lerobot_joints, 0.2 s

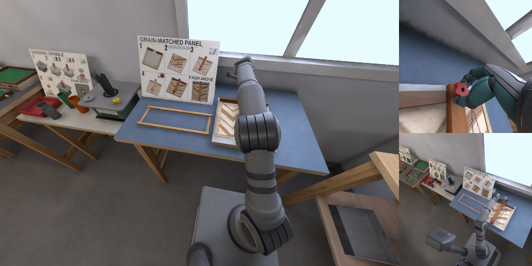R joints -33 35 -34 68 -10 57 52, 613 44 930, -1 0 -100, 77 -64 -1, 29, tips 11 17 104, 20 59 105, 5 59 105. Torso joints 408. Base. Camera 12 173 1371, 59 11 -80, 18 -98 0
{"j1.pos": -33.4, "j2.pos": 34.9, "j3.pos": -34.0, "j4.pos": 67.9, "j5.pos": -9.5, "j6.pos": 57.2, "j7.pos": 52.1, "grip.pos": 36, "thumb_x.pos": 11.3, "thumb_y.pos": 16.7, "thumb_z.pos": 104.3, "index_x.pos": 19.9, "index_y.pos": 58.7, "index_z.pos": 105.1, "middle_x.pos": 5.2, "middle_y.pos": 58.6, "middle_z.pos": 105.1, "t1.pos": 407.9, "forward.pos": 0.0, "left.pos": 0.0, "turn_left.pos": 0.0}

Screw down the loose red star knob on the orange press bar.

{"j1.pos": -32.1, "j2.pos": 48.1, "j3.pos": -38.4, "j4.pos": 48.0, "j5.pos": -7.6, "j6.pos": 78.6, "j7.pos": 72.9, "grip.pos": 18, "thumb_x.pos": 18.1, "thumb_y.pos": 47.8, "thumb_z.pos": 93.2, "index_x.pos": 18.5, "index_y.pos": 43.9, "index_z.pos": 101.1, "middle_x.pos": 4.7, "middle_y.pos": 43.7, "middle_z.pos": 99.0, "t1.pos": 408.0, "forward.pos": 0.0, "left.pos": 0.0, "turn_left.pos": 0.0}
